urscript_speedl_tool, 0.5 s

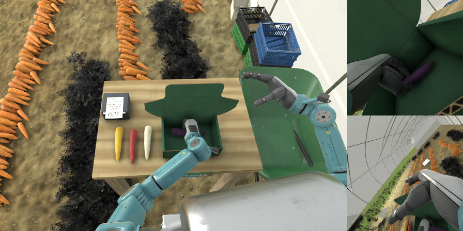R 268 544 421, -99 -4 -13, -13 7 99, 96, tips 15 -12 123, 21 106 124, 4 106 125. L 93 895 437, -18 95 24, 5 26 -97, 20, tips 15 -28 124, 21 -62 125, 4 -65 124. Base. Camera 929, 3 86 50, 100 -4 0

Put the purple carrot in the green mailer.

speedl(in_tool([0.000, 0.000, 0.000, 0.00, 0.00, 0.00]), a=5) # right
rq_move(0) # right
set_thumb([0.000, 0.000, 0.000]) # right
set_index([0.000, 0.000, 0.000]) # right
set_middle([0.000, 0.000, 0.000]) # right
speedl(in_tool([-0.002, 0.000, -0.133, 0.01, 0.01, 0.02]), a=5) # left
rq_move(114) # left
set_thumb([0.000, 0.028, 0.002]) # left
set_index([0.000, -0.036, 0.000]) # left
set_middle([0.000, -0.032, 0.002]) # left
set_base([0.000, 0.000, 0.000])
